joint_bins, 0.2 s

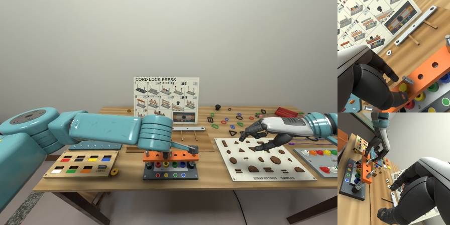R joints 39 88 -21 118 133 -51 -52, 441 -270 202, 15 35 -93, 37 85 38, 26, tips 15 19 124, 15 75 125, 6 44 74. L joints 98 18 -86 119 52 -100 97, 465 12 127, -3 0 -100, -100 -1 3, 15, tips 16 -25 125, 15 -66 125, 7 -45 65. Torso joints 209. Base. Head 0 35. Camera 199 0 498, 81 0 -58, 0 -100 0

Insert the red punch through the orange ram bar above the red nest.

128 128 128 128 127 128 129 68 128 128 128 128 128 128 128 128 128 134 133 137 124 137 128 118 50 127 128 128 128 128 128 128 129 130 128 128 128 128 128 128
